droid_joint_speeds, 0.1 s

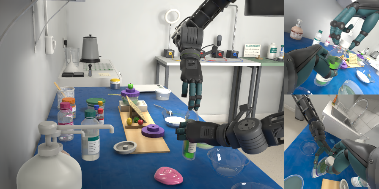R joints 31 33 -76 122 36 -59 3, 292 46 181, 1 -1 -100, 23 97 0, 40, tips 16 19 124, 24 74 125, 6 75 125, -10 40 66. L joints -29 23 -22 100 116 -26 -50, 290 43 88, -1 -89 -45, -99 9 -14, 33, tips 17 -24 124, 22 -72 125, 4 -71 126, -12 -69 121. Torso joints 494. Base. Camera 584 889 433, -15 -96 -25, -99 14 3

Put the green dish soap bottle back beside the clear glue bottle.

[0.56, -0.12, -0.26, -0.44, 1.49, 0.03, -1.85, 0.58, 0.000, 0.000, 0.000, 0.000, 0.000, 0.000, 0.000, 0.000, 0.000, 0.000, 0.000, 0.000, -0.01, 0.00, 0.00, 0.00, 0.00, 0.00, 0.00, 0.82, 0.000, 0.000, 0.000, 0.000, 0.000, 0.000, 0.000, 0.000, 0.000, 0.000, 0.000, 0.000, 0.000, 0.000, 0.000, 0.00]
